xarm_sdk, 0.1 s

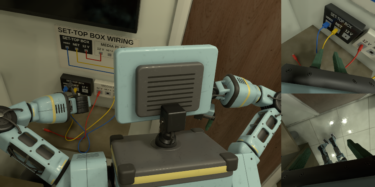R 311 -207 243, 1 0 -100, -42 -91 0, 110. L 559 298 171, 74 13 -66, 18 -98 1, 30. Base. Camera -306 238 1010, 72 -22 -66, -19 -98 11
right.set_servo_cartesian([310.8, -206.5, 243.3, -179.8, -0.3, -24.9])
right.set_gripper_position(850)
left.set_servo_cartesian([559.1, 298.5, 171.1, 179.5, -48.6, 10.7])
left.set_gripper_position(233)
base.move(0.0, 0.0, 0.0)

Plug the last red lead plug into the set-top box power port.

right.set_servo_cartesian([311.0, -206.6, 243.2, -179.8, -0.3, -24.9])
left.set_servo_cartesian([545.0, 340.1, 157.1, 180.0, -49.0, 24.9])
left.set_gripper_position(209)
base.move(0.1, 0.0, 0.0)
